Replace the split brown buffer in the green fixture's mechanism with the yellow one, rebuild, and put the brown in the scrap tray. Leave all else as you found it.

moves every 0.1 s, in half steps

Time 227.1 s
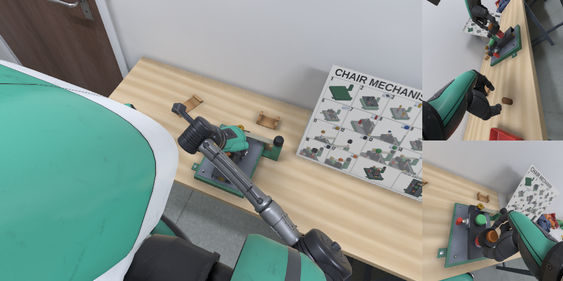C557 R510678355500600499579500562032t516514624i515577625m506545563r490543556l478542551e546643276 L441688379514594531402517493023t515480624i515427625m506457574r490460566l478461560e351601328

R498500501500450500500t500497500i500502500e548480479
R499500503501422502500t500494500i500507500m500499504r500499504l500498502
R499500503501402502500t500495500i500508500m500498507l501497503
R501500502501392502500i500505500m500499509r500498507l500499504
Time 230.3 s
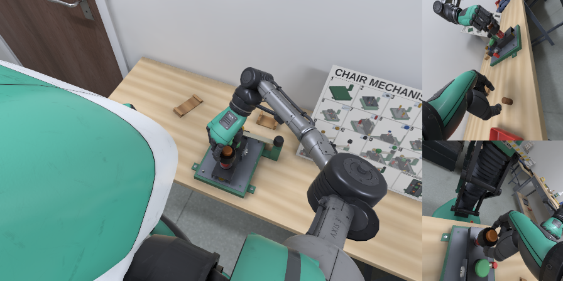C557 R509678355501600499418500443028t514517624i516576625m506544571r490540563l479540556e554614300 L441688379514594531402517493023t515480624i515427625m506457574r490460566l478461560e351601327

R503500503501612502500m500500497r500500497l500500498
R503500501501610502500m500500497r500500497l500500498
R503500501501610502500m500500497r500500497l500500498e564502417
R503498501503608501500
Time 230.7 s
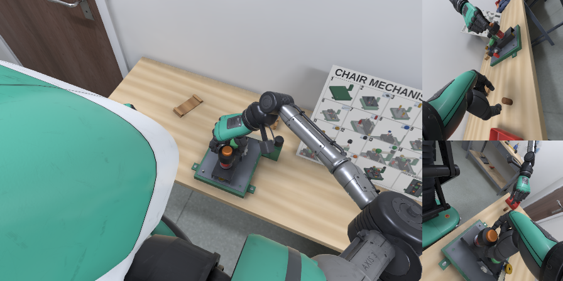C557 R510678356501600499402501518028t516517624i515575625m506544567r491540559l479540554e568616283 L441688379514594531402517493023t515480624i515427625m506457574r490460566l478461560e351601327

R500498500503604501500m500500497r500501497l500501498
R499500498501598502500e524508441
R497500499501596502500m500500497l500501498e503544442
R497500499500598500500m500501498r499501499e481568447
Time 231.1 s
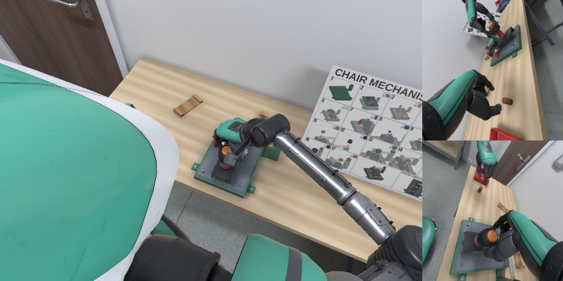C557 R510678356500600499437501578028t515516624i515574625m506544564r491541557l478541552e574618271 L441688379514594531402517493023t515480624i515427625m506457574r490460566l478461560e351601327

R499500498500604500500
R499498498502610499500
R497500499502612499500t502518497i502484497r500502499l500501500
R497498499500612500500
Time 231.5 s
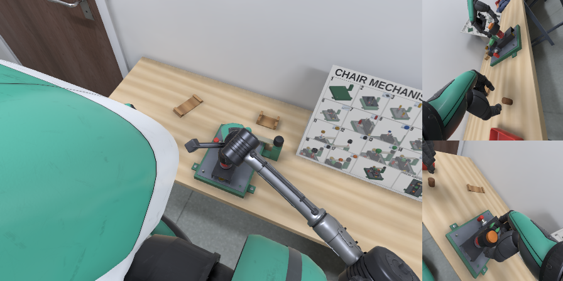C557 R510678355499600499510501599029t513516624i514574625m506545563r490543556l478542551e566632266 L441688379514594531402517493023t515480624i515427625m506457574r490460566l478461560e351601327

R497498499499610498500
R497500497499608498500
R497498497499594498500
R497498497498572496500e435524540
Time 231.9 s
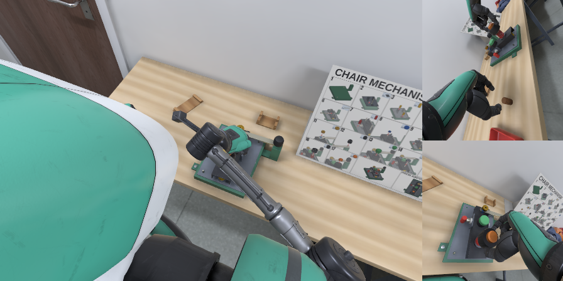C557 R510678355499600501573500569029t513516624i514574625m506545563r490543556l478542551e550643272 L441688379514594531402517493023t515480624i515427625m506457574r490460566l478461560e351601327

R497500497497542497500
R497498499497516499500t505518498
R497498499
hold
